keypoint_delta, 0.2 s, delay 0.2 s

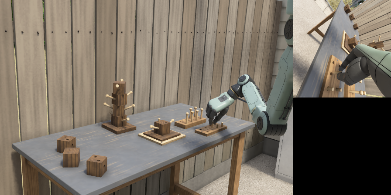R 368 506 1563, -18 91 38, -91 0 -42, 0, tips 19 43 148, 22 67 150, 8 52 79, -13 49 71. Camera 569, 1 24 97, 100 -4 0

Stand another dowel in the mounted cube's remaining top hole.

R429461478491501495486500486t502507498i501494498m500502498r500502498
